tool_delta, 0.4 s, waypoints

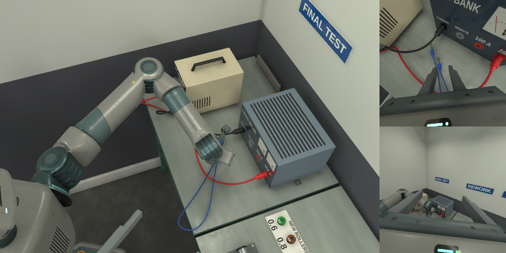R -55 668 223, 56 7 83, 82 6 -56, 128. L 105 1189 713, 21 89 40, 88 0 -47, 38. Base. Camera 1250, -1 81 59, 100 1 0

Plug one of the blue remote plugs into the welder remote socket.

R500500500500500500500 L545466551502501495484 B500500500
